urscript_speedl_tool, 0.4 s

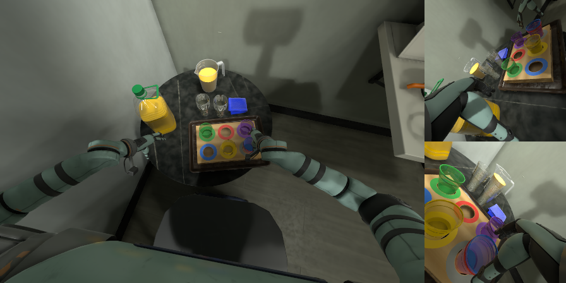R 154 628 221, 1 100 0, -12 0 99, 81, tips 13 -8 104, 18 86 105, 3 87 105. L -266 556 179, 0 100 0, -56 0 -83, 81, tips 13 10 103, 18 -89 104, 3 -89 105. Base. Head 9 50. Camera 1158, -5 94 34, 100 5 0

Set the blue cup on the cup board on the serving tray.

speedl(in_tool([0.001, -0.001, 0.048, 0.00, 0.00, 0.00]), a=5) # right
rq_move(0) # right
set_thumb([0.000, 0.000, 0.000]) # right
set_index([0.000, 0.000, 0.000]) # right
set_middle([0.000, 0.000, 0.000]) # right
speedl(in_tool([0.000, 0.000, 0.000, 0.00, 0.00, 0.00]), a=5) # left
rq_move(0) # left
set_thumb([0.000, 0.000, 0.000]) # left
set_index([0.000, 0.000, 0.000]) # left
set_middle([0.000, 0.000, 0.000]) # left
set_base([0.000, 0.000, 0.000])
set_head([0.00, 0.00])
